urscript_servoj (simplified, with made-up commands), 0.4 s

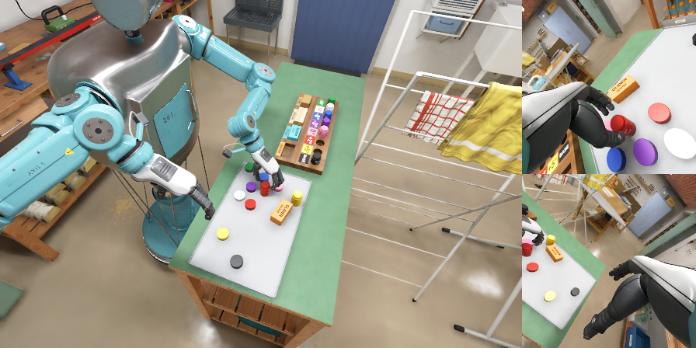R joints 111 89 -71 140 86 -87 51, 368 -330 308, 0 0 -100, 100 0 0, 96, tips 15 -12 123, 21 106 124, 4 106 125. L joints 72 11 -84 102 30 -87 76, 474 -41 73, 0 0 -100, -98 19 0, 45, tips 15 -17 124, 24 -77 126, 6 -77 125. Torso joints 302. Base. Camera 602 -576 797, -17 60 -78, 95 32 4
right: servoj([1.9292, 1.5557, -1.2419, 2.4376, 1.4992, -1.5193, 0.8825])
right: rq_move(0)
right: set_thumb([0.015, -0.012, 0.123])
right: set_index([0.021, 0.106, 0.124])
right: set_middle([0.004, 0.106, 0.125])
left: servoj([1.2573, 0.1972, -1.4686, 1.7796, 0.5210, -1.5138, 1.3338])
left: rq_move(135)
left: set_thumb([0.015, -0.017, 0.124])
left: set_index([0.024, -0.077, 0.126])
left: set_middle([0.006, -0.077, 0.125])
set_torso([0.302])
set_base([0.000, 0.000, 0.0000])

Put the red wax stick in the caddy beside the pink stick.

left: servoj([1.2148, 0.1975, -1.4948, 1.7450, 0.4727, -1.4674, 1.3391])
left: rq_move(164)
left: set_thumb([0.015, -0.022, 0.124])
left: set_index([0.023, -0.071, 0.126])
left: set_middle([0.006, -0.071, 0.125])
